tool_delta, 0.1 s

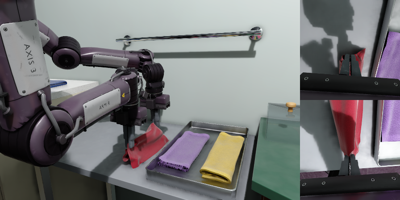R -78 310 662, -2 100 -3, 89 0 -46, 3. L 11 315 847, 2 100 4, 89 0 -46, 2. Base. Camera 1104, -1 25 97, 100 4 0

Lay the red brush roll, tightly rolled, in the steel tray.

R500500500500500500497 L500501499500500500498 B500500500
